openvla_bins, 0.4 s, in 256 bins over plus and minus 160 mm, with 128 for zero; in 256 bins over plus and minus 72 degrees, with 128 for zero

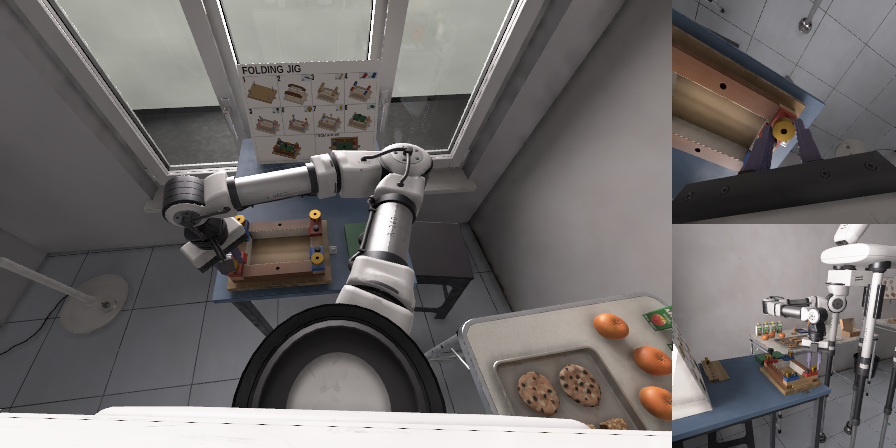R -241 92 597, -2 57 82, -65 61 -44, 29. Base. Head 1 55. Camera 632, 0 -58 -82

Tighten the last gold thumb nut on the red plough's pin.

128 127 128 128 144 151 33 128 128 128 128 128
